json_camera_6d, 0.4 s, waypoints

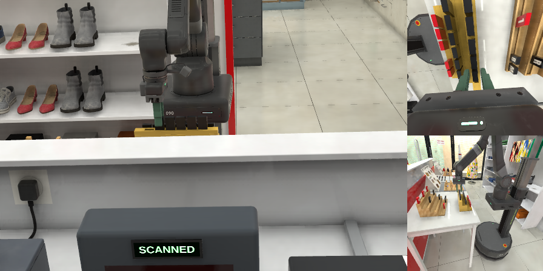R -126 -45 1677, 5 91 40, -8 40 -91, 26. Base. Camera 751, -5 -92 -40
{"arm": {"position": [-0.126, -0.045, 1.677], "rotation": [0.996, -0.014, -0.090, -0.076, 0.404, -0.911], "gripper": 0.026}, "base": [0.000, 0.000, 0.000]}

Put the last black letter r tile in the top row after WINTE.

{"arm": {"position": [-0.133, -0.121, 1.630], "rotation": [0.995, -0.010, -0.097, -0.085, 0.403, -0.911], "gripper": 0.026}, "base": [0.000, 0.000, 0.000]}
